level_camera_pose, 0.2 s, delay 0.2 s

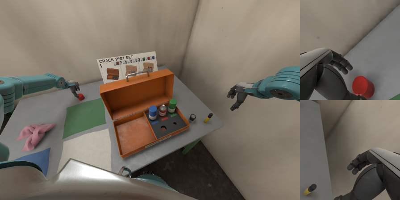R 395 366 314, 0 100 0, 36 0 93, 66, tips 15 6 124, 21 87 126, 4 88 125. L -540 524 534, -1 100 2, 41 2 -91, 66, tips 15 -6 124, 21 -87 125, 4 -88 125. Base. Head 14 49. Camera 1409, 0 75 66, 100 0 0
R599592328500600500536500593066t500500500i500500500m500500500 L365631383499600502541502409066t500500500i500500500m500500500 B500500500 E500500

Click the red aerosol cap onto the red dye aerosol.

R599592328500600500536500593067 L365634384499600502541502409066
